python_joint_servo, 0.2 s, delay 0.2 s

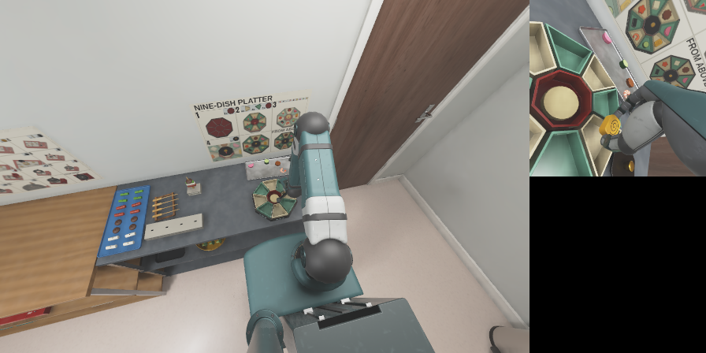R joints 10 65 121 -45 -21, 497 -75 75, 3 -22 -97, 99 11 0, 20, tips 15 22 124, 16 69 125, 6 44 68. Torso joints 865. Base. Camera 9 158 985, 55 -11 -83, -20 -98 0
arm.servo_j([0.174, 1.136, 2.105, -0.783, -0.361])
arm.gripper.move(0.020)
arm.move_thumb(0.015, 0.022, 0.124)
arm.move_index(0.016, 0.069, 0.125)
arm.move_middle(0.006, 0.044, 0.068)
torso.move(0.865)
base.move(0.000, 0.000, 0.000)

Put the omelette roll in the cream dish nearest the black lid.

arm.servo_j([0.210, 1.156, 2.114, -0.804, -0.376])
arm.gripper.move(0.004)
arm.move_thumb(0.016, 0.026, 0.123)
arm.move_index(0.016, 0.066, 0.125)
